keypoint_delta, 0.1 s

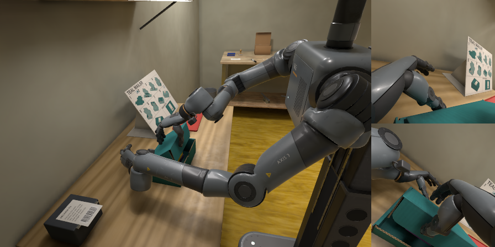R -85 473 700, -9 100 2, -96 -9 26, 64, tips 17 3 123, 27 82 125, 6 83 125, -16 83 121. L -223 549 738, 21 42 88, 93 19 -31, 85, tips 16 -1 125, 29 -102 125, 6 -103 124, -18 -102 121. Base. Camera 1506, -2 49 87, 100 4 0

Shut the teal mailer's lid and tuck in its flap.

R496503502483499507513500500t500516500i500500500m500500500r500500500 L501501501511502495491499503t502516496i500501500m500500500r500500500 B500500500
